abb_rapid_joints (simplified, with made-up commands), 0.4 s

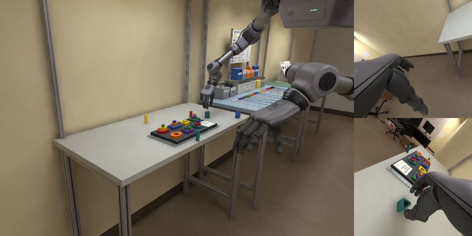R joints -35 57 76 120 -37 -93, 200 -552 932, 0 0 -100, 80 60 0, 46, tips 14 16 124, 23 77 125, 5 77 125, -11 40 66, -27 38 59. L joints -3 20 105 22 -58 -7, 492 357 1074, 12 3 -99, -98 18 -11, 96, tips 15 12 123, 26 -105 124, 5 -106 125, -16 -106 122, -40 -102 103. Torso joints 726. Base. Camera 885 846 1340, -30 -90 -31, -95 31 2
T_ROB_R: MoveAbsJ [-34.5,57.1,75.9,120.0,-36.9,-93.3], v10, fine, tool0;
T_ROB_R: g_MoveTo 45.6;
T_ROB_R: Set_thumb [14.4,16.4,124.3];
T_ROB_R: Set_index [23.2,76.9,125.3];
T_ROB_R: Set_middle [5.0,77.1,125.2];
T_ROB_R: Set_ring [-11.3,40.3,66.0];
T_ROB_R: Set_little [-27.1,37.9,59.4];
T_ROB_L: MoveAbsJ [-2.5,20.0,105.1,22.1,-58.1,-6.7], v10, fine, tool0;
T_ROB_L: g_MoveTo 96.0;
T_ROB_L: Set_thumb [15.0,12.0,123.1];
T_ROB_L: Set_index [25.9,-105.4,124.4];
T_ROB_L: Set_middle [5.0,-106.2,125.3];
T_ROB_L: Set_ring [-16.1,-106.4,121.7];
T_ROB_L: Set_little [-39.7,-102.0,103.2];
Set_torso [725.8];
Set_base [0.0,0.0,0.0];

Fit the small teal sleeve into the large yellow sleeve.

T_ROB_R: MoveAbsJ [-33.8,56.0,74.9,118.7,-36.8,-93.1], v20, fine, tool0;
T_ROB_R: Set_thumb [14.5,16.4,124.3];
T_ROB_R: Set_index [23.0,76.8,125.3];
T_ROB_R: Set_middle [5.0,77.7,125.2];
T_ROB_R: Set_ring [-11.3,40.2,66.1];
T_ROB_R: Set_little [-27.3,37.8,58.8];
Set_base [0.0,-0.1,0.0];
